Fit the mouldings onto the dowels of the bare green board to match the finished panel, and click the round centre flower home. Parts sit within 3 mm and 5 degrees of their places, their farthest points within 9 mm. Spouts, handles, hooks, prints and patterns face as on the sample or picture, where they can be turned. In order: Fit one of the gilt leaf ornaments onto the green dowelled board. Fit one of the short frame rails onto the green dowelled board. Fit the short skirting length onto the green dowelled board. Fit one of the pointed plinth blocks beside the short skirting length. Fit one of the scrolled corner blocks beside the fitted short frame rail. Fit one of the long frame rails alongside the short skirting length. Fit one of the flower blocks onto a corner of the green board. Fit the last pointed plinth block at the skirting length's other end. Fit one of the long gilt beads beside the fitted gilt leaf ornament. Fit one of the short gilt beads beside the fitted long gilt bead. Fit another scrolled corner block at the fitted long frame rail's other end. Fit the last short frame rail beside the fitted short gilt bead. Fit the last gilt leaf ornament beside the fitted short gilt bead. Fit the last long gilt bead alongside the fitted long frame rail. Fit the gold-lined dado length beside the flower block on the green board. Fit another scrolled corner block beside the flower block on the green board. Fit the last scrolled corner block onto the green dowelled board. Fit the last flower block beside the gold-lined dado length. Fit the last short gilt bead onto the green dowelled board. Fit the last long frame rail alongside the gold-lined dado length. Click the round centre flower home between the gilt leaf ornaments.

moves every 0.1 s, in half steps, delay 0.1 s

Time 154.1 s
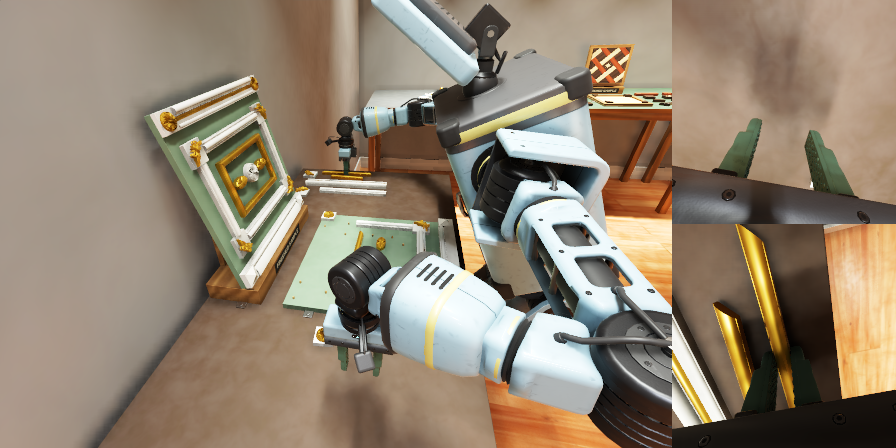C533 R505655595500600500518500598015e579585578 L504634341500600501403499524046e565570293

hold
R500494500
R500482500
R500466502
R500452500
R501446494500498500500
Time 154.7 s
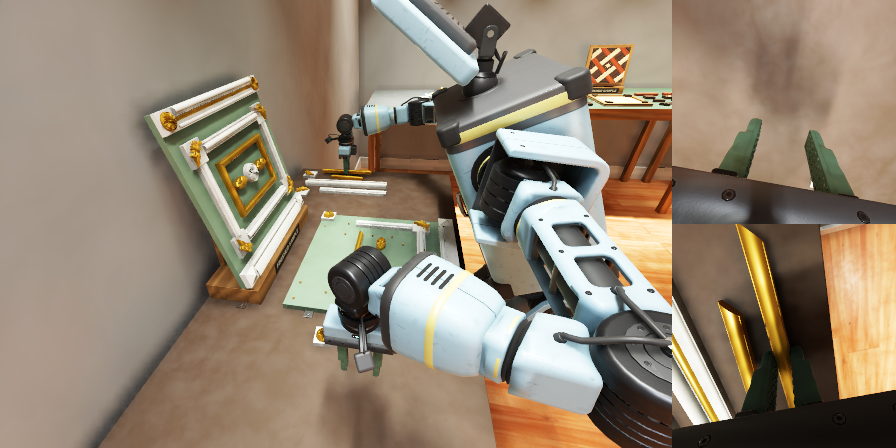C533 R505651595500600501519500598015e580584578 L504634341500600501403499524046e565570293

R505448479500494500500
R510456456500488500500
R515470433500482500500
R519478413500476500500
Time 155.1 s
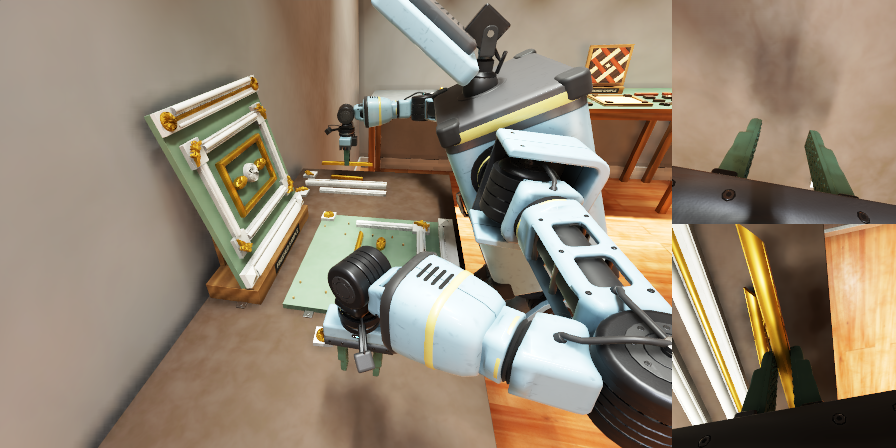C533 R506640590499600501514499599015e584580580 L504634341500600501403499524046e565570293

R522484394500470498500
R525488382498466498500e515490504
R526492377498466498500
R528492377498466500500
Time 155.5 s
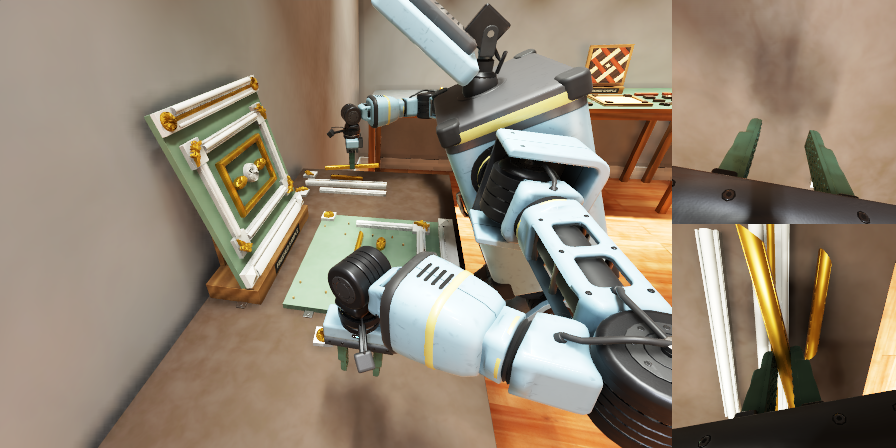C533 R511637568499600501493499600015e588578581 L504634341500600501403500524046e565570293

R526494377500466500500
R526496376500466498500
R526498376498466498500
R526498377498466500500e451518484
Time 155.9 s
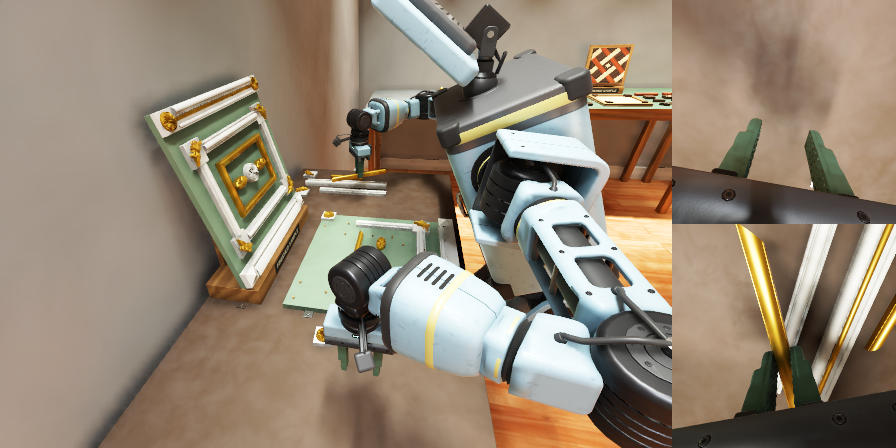C533 R518635542499600501468499595015e586580580 L504634341500600501403499524046e565571293

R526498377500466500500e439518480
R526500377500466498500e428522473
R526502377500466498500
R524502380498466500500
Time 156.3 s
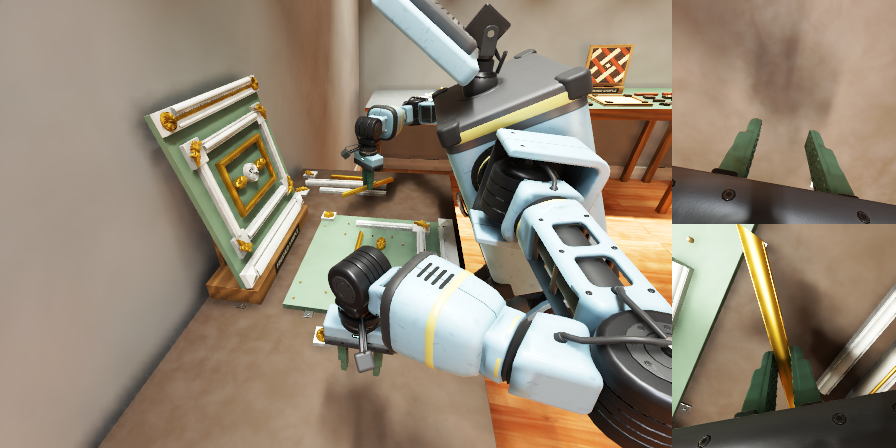C533 R524635515499600501444499583015e573584576 L504634341500600501403499524046e565570293

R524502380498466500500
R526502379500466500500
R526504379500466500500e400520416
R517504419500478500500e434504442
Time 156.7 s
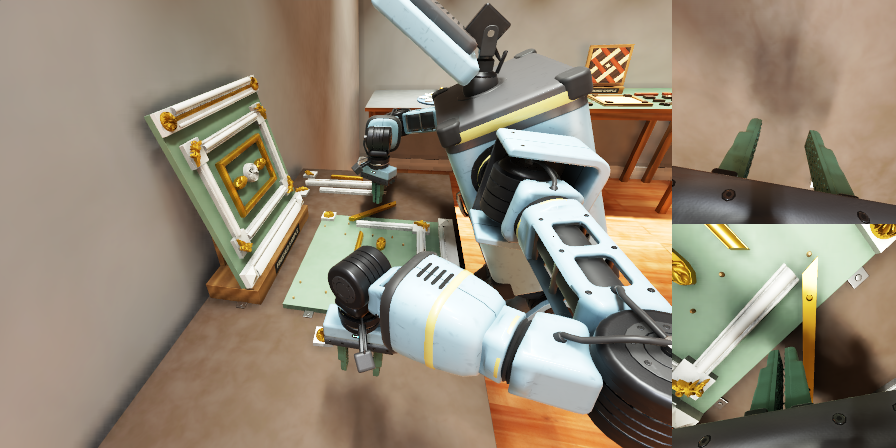C533 R530635489498600500425499566004e553592563 L504634341500600501403500524046e565570293

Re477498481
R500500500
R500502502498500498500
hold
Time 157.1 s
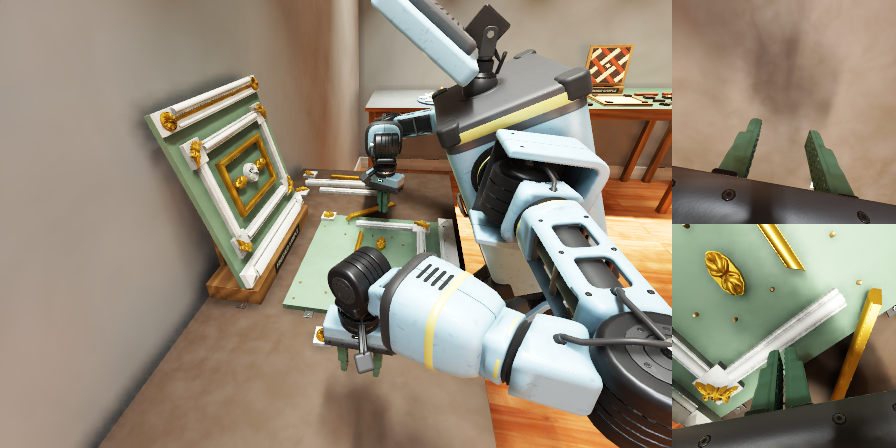C533 R533636479498600501419498558004e544592555 L504634341500600501403500524046e565571293

R500500500
R499500504500502500526
R494500517498506500500
R486500534494512499500
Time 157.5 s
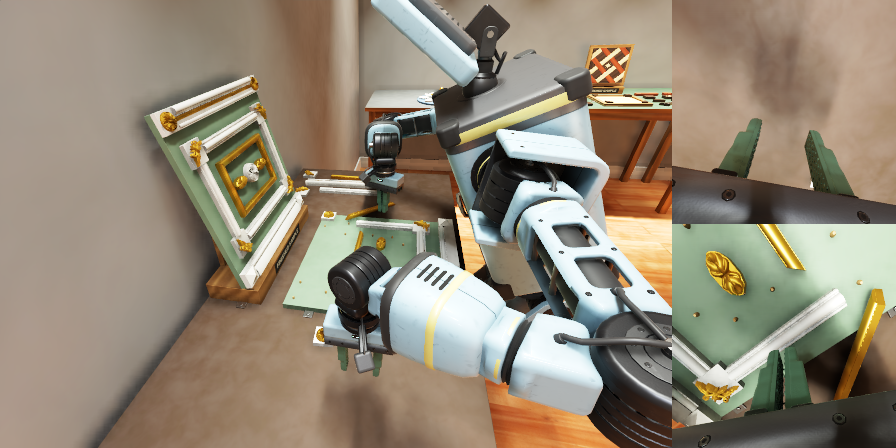C533 R533636479499600500419499558004e545592555 L504634341500600501403499524046e565571293

R477502556492522499500
R471506572490528499500
R468516579488530502500
R470526577490528501500
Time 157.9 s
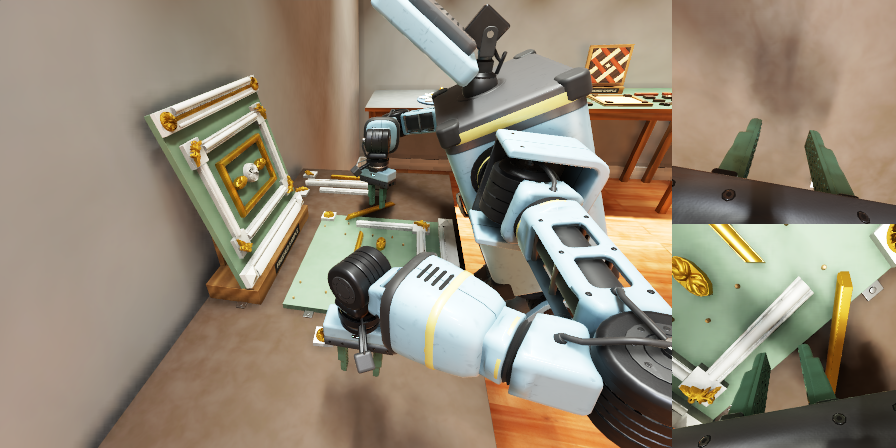C533 R529636488499600495427503568030e556591565 L504634341500600501403499524046e565571293

R476532560492522501500
R483536541494516501500
R492536519
R499530504
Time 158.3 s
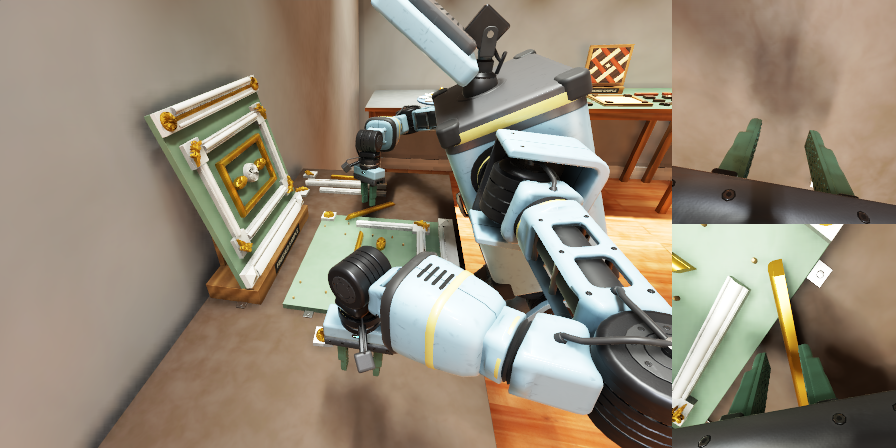C533 R523642502498599488440508580030e569590573 L504634341500600501403499524046e565571293

R500518500
hold
hold
hold
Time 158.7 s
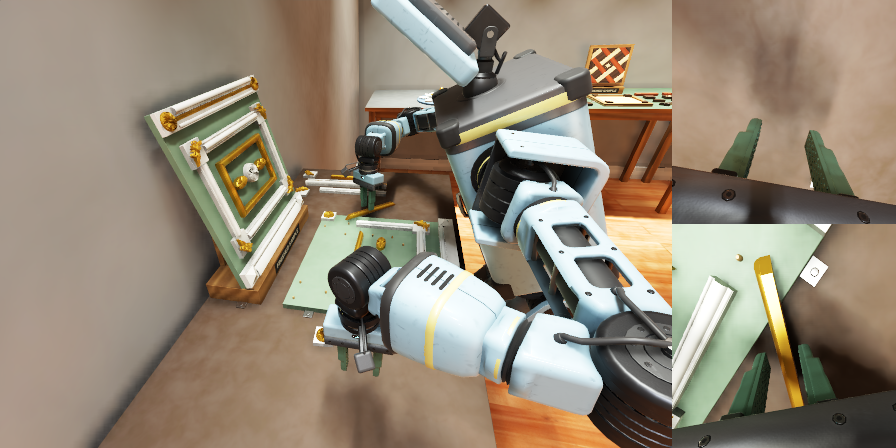C533 R522647504497599488442509581030e570592573 L504634341500600501403499524046e565571293

R500502500
R500508498500502502500
R502512498
R502512498
R500512500
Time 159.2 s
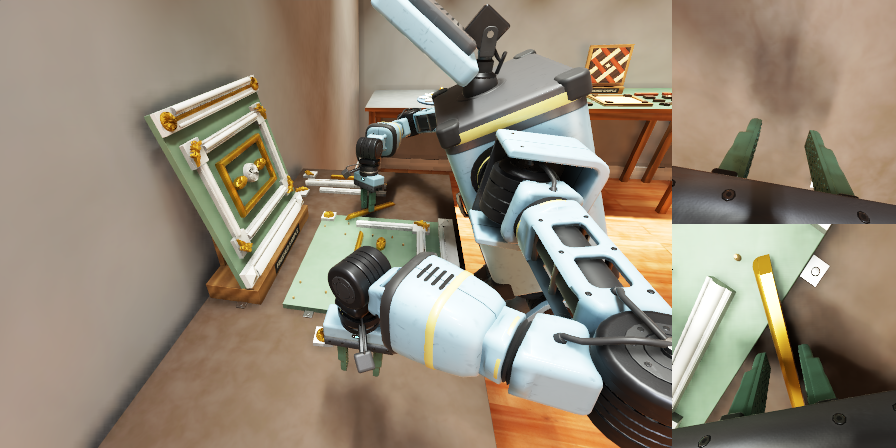C533 R522649503496599488443508581030e571593572 L504634341500600501403499524046e565571293

R498512498
R500510498
R500510498
R500510500
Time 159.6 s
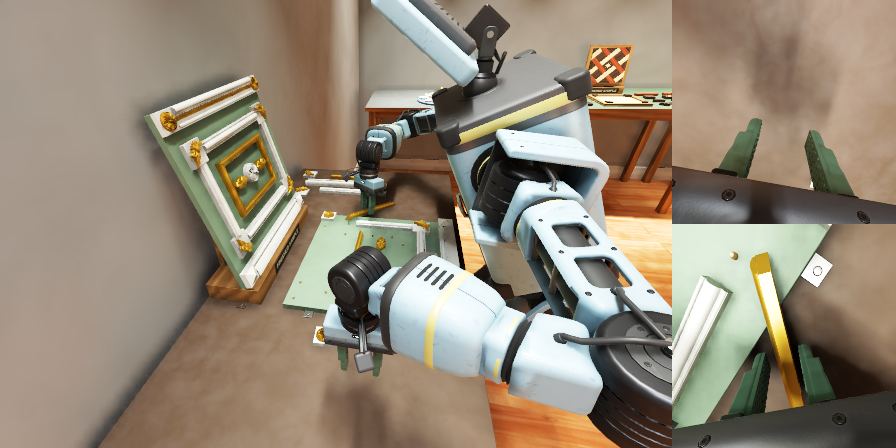C533 R522651503496599488442508581030e571594572 L504634341500600501403499524046e565571293

hold
hold
hold
R500500498500500500477 L492496515503506504486
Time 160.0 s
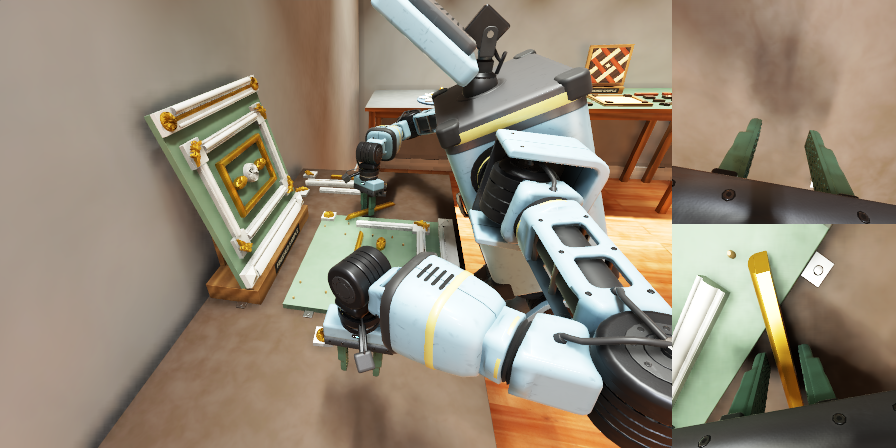C533 R522652503496599488442508581030e571594572 L504634341500600501403499524046e565571293

R500498500 L484492534505514507500
R500488500 L477486557510522511500
R500476500 L474482576512530513500
R500462500e493478505 L471480597516538516500
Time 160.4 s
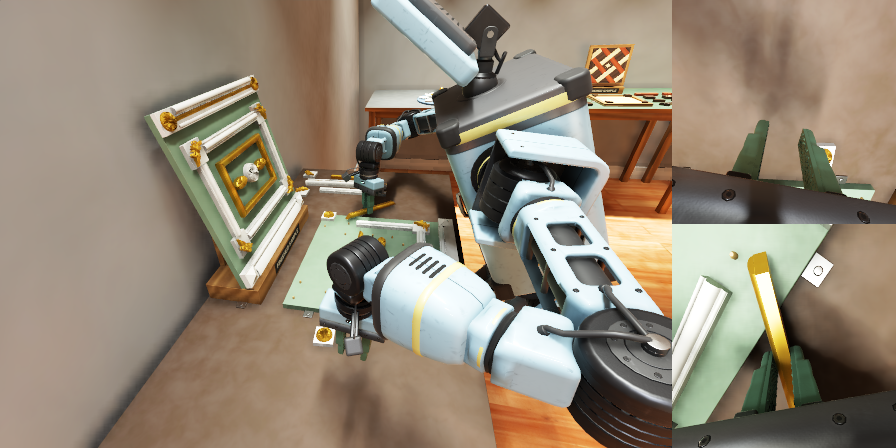C533 R522650503496599488442508581015e571594572 L501632350494600506407492535032e561570293

R498454498 L470478611519544520500
R488450485494506497500 L475476618519546522500
R476450469485514496500 L484476619519544520500
R459458449477524493500 L490478620519546520500
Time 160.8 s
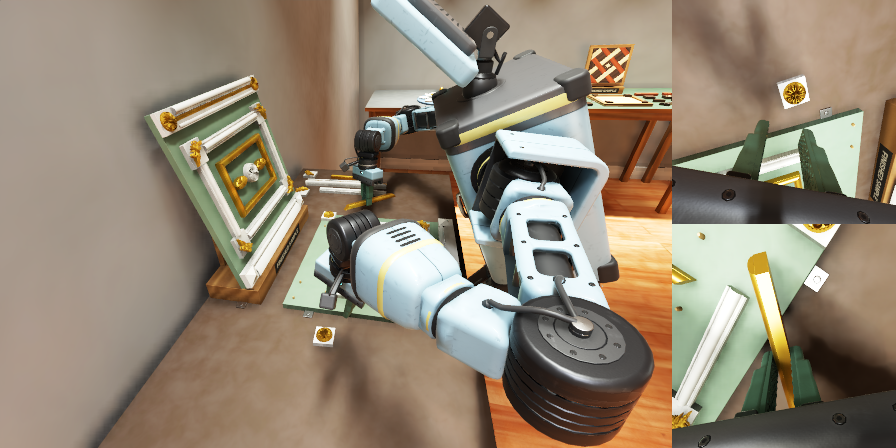C533 R520640501497599485445511583015e568590572 L495627374484596523425474561032e548569297

R446464429468532490500 L494480620519546520500e429484530
R439466407460538489500 L500482619519544520500
R435468392456544488500 L508482620519544522500
R440472381454548488500 L518486619521546519500
